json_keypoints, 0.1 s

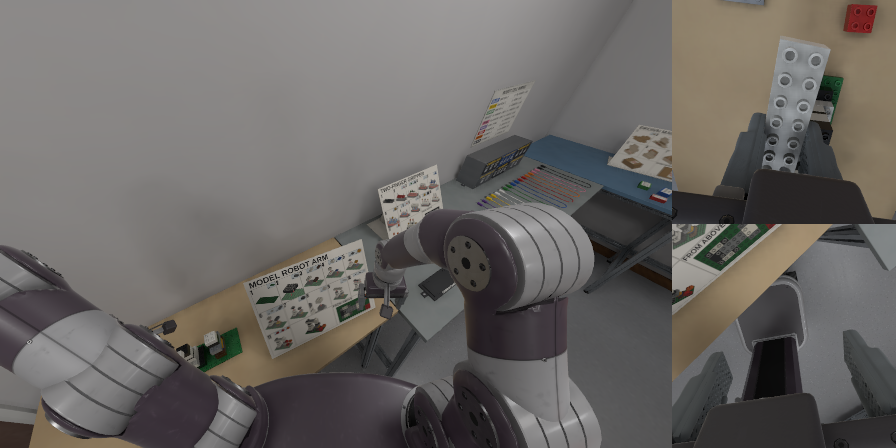R 325 -128 268, 0 0 -100, 0 -100 0, 94. L 204 486 167, 0 1 -100, 91 42 0, 31. Base. Camera 23 1 872, 72 -1 -69, -1 -100 0
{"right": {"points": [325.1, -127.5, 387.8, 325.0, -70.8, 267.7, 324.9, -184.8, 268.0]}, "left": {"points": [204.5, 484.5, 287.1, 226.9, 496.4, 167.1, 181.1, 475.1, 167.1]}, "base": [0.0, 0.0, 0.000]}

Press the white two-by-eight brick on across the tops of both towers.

{"right": {"points": [325.2, -127.6, 387.7, 325.1, -70.8, 267.6, 325.1, -184.8, 267.9]}, "left": {"points": [248.8, 456.0, 284.2, 268.3, 465.4, 164.3, 230.3, 446.5, 164.2]}, "base": [-0.1, -0.1, 0.000]}
